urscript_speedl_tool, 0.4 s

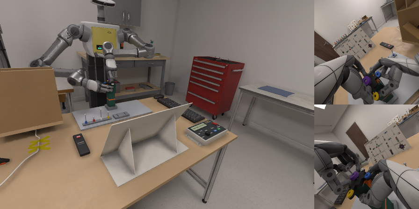R -304 377 1050, 76 31 57, 60 0 -80, 39, tips 14 22 134, 26 77 136, 7 78 135, -11 47 60. L -302 329 1055, -1 100 0, -48 0 87, 18, tips 16 -27 122, 18 -75 124, 7 -47 80, -11 -43 71. Base. Camera 557, 4 42 91, 100 -10 0

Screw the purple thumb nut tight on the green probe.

speedl(in_tool([0.000, 0.000, 0.000, 0.00, 0.00, 0.00]), a=5) # right
rq_move(196) # right
set_thumb([0.000, 0.000, 0.000]) # right
set_index([0.000, 0.000, 0.000]) # right
set_middle([0.000, 0.000, 0.000]) # right
set_ring([0.000, 0.000, 0.000]) # right
speedl(in_tool([0.000, 0.000, 0.000, 0.00, 0.00, 0.04]), a=5) # left
rq_move(230) # left
set_thumb([0.002, -0.013, 0.000]) # left
set_index([0.000, 0.013, 0.000]) # left
set_middle([0.000, 0.000, 0.000]) # left
set_ring([0.000, 0.000, 0.000]) # left
set_base([0.000, 0.000, 0.000])
